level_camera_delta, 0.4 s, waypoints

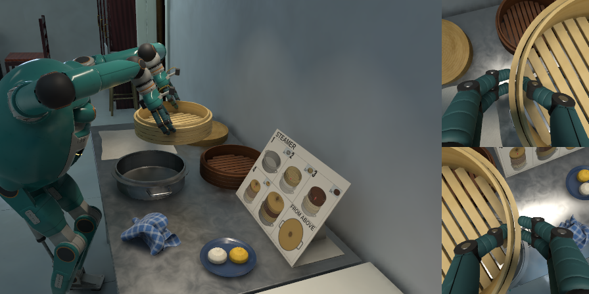R -148 478 1165, 48 88 2, 4 0 -100, 8, tips 0 -14 145, 12 11 146, -12 12 146. L -160 482 1443, 47 88 3, 5 0 -100, 9, tips 0 13 145, 12 -12 146, -12 -13 147. Base. Camera 764, 2 42 91, 100 -6 0

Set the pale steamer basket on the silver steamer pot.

R426501470500491501492t500525486i500480491m500480490 L406499467500492501491t500474486i500521490m500522490 B500500500
